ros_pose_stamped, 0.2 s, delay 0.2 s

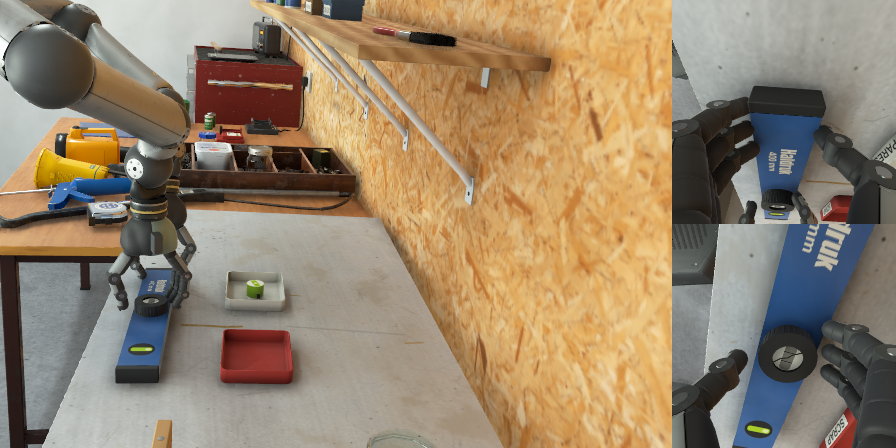R 425 -293 788, 1 1 -100, 100 3 1, 68, tips 0 -43 145, 23 42 147, 0 42 147, -23 42 146. L 485 -134 771, -10 -28 -96, 94 -34 0, 54, tips 0 37 144, 23 -36 147, 0 -35 146, -23 -30 146. Base. Camera 147 -1470 1320, 45 84 -30, 89 -45 8
right_pose: {position: {x: 0.4255, y: -0.2935, z: 0.7883}, orientation: {x: 0.695, y: 0.719, z: 0.004, w: 0.000}}
right_gripper: {position: 0.0680}
right_thumb: {thumb_x: 0.0000, thumb_y: -0.0433, thumb_z: 0.1447}
right_index: {index_x: 0.0230, index_y: 0.0422, index_z: 0.1467}
right_middle: {middle_x: 0.0000, middle_y: 0.0424, middle_z: 0.1467}
right_ring: {ring_x: -0.0230, ring_y: 0.0422, ring_z: 0.1465}
left_pose: {position: {x: 0.4848, y: -0.1341, z: 0.7711}, orientation: {x: 0.810, y: 0.567, z: -0.122, w: 0.086}}
left_gripper: {position: 0.0538}
left_thumb: {thumb_x: 0.0000, thumb_y: 0.0366, thumb_z: 0.1444}
left_index: {index_x: 0.0230, index_y: -0.0360, index_z: 0.1467}
left_middle: {middle_x: 0.0000, middle_y: -0.0348, middle_z: 0.1465}
left_ring: {ring_x: -0.0230, ring_y: -0.0297, ring_z: 0.1458}
base: {forward: 0.0000, left: 0.0000, turn_left: 0.000}

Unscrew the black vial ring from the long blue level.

right_pose: {position: {x: 0.4252, y: -0.2927, z: 0.7883}, orientation: {x: 0.732, y: 0.682, z: 0.004, w: 0.000}}
right_gripper: {position: 0.0629}
right_thumb: {thumb_x: 0.0000, thumb_y: -0.0398, thumb_z: 0.1447}
right_index: {index_x: 0.0230, index_y: 0.0387, index_z: 0.1467}
right_middle: {middle_x: 0.0000, middle_y: 0.0389, middle_z: 0.1467}
right_ring: {ring_x: -0.0230, ring_y: 0.0387, ring_z: 0.1465}
left_pose: {position: {x: 0.4844, y: -0.1340, z: 0.7700}, orientation: {x: 0.813, y: 0.564, z: -0.118, w: 0.085}}
left_gripper: {position: 0.0389}
left_thumb: {thumb_x: 0.0000, thumb_y: 0.0087, thumb_z: 0.1359}
left_index: {index_x: 0.0230, index_y: -0.0179, index_z: 0.1434}
left_middle: {middle_x: 0.0000, middle_y: -0.0168, middle_z: 0.1425}
left_ring: {ring_x: -0.0230, ring_y: -0.0198, ring_z: 0.1446}
base: {forward: 0.0001, left: -0.0001, turn_left: 0.000}
